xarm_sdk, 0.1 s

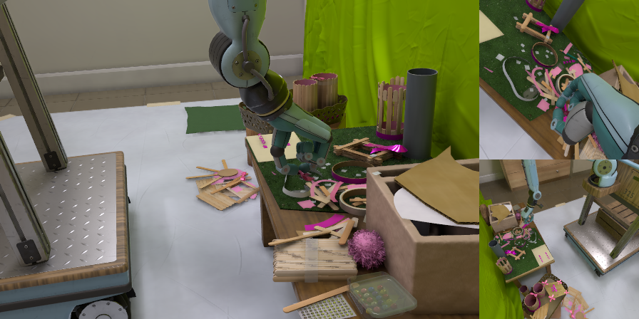R 673 -327 61, -6 0 -100, 98 18 -6, 0, tips 18 37 106, 19 54 108, 7 44 64, -10 42 57, -22 41 52. Camera 429 -1150 458, 16 91 -39, 98 -20 -5
arm.set_servo_cartesian([673.4, -326.7, 61.2, -176.8, -0.5, 100.3])
arm.set_gripper_position(0)
arm.move_thumb(17.8, 37.1, 106.4)
arm.move_index(19.1, 54.1, 108.2)
arm.move_middle(6.8, 44.4, 64.0)
arm.move_ring(-10.4, 42.3, 57.3)
arm.move_little(-21.7, 40.7, 52.2)

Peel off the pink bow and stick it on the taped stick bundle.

arm.set_servo_cartesian([660.1, -389.1, 62.3, -178.3, -0.6, 101.8])
arm.move_thumb(17.6, 39.8, 104.7)
arm.move_index(19.1, 50.9, 106.4)
arm.move_middle(6.8, 44.5, 64.0)
arm.move_ring(-10.6, 42.5, 57.1)
arm.move_little(-21.3, 40.7, 52.1)
